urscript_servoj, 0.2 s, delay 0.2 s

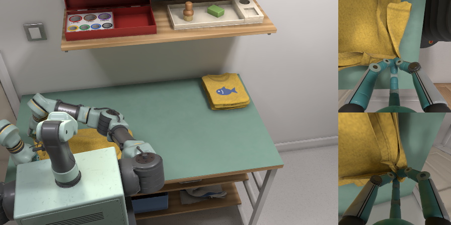R joints 70 -8 -70 70 -160 104 166, 562 163 850, 26 22 -94, 57 75 33, 0, tips 0 -2 147, 13 8 142, -4 7 148. L joints 75 53 -83 130 -125 96 -109, 369 180 848, -3 -21 -98, -91 -41 12, 0, tips 0 4 148, 1 -6 147, -9 -7 147. Torso joints 312. Base. Camera -563 -117 1993, 69 -19 -70, -25 -97 1
servoj([1.2243, -0.1334, -1.2174, 1.2220, -2.7903, 1.8116, 2.8918]) # right
rq_move(254) # right
set_thumb([0.000, -0.002, 0.147]) # right
set_index([0.013, 0.008, 0.142]) # right
set_middle([-0.004, 0.007, 0.148]) # right
servoj([1.3084, 0.9300, -1.4468, 2.2692, -2.1798, 1.6799, -1.8981]) # left
rq_move(255) # left
set_thumb([0.000, 0.004, 0.148]) # left
set_index([0.001, -0.006, 0.147]) # left
set_middle([-0.009, -0.007, 0.147]) # left
set_torso([0.312])
set_base([0.000, 0.000, 0.0000])

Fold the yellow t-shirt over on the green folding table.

servoj([1.2128, -0.2373, -1.2504, 1.0113, -2.7074, 1.6451, 2.9067]) # right
rq_move(205) # right
set_thumb([0.000, 0.025, 0.128]) # right
set_index([-0.008, -0.004, 0.128]) # right
set_middle([0.027, -0.016, 0.118]) # right
servoj([1.2585, 1.0082, -1.4871, 2.2230, -2.2096, 1.6197, -1.9923]) # left
rq_move(188) # left
set_thumb([0.000, -0.024, 0.127]) # left
set_index([-0.027, 0.016, 0.118]) # left
set_middle([0.022, 0.013, 0.120]) # left
set_torso([0.314])
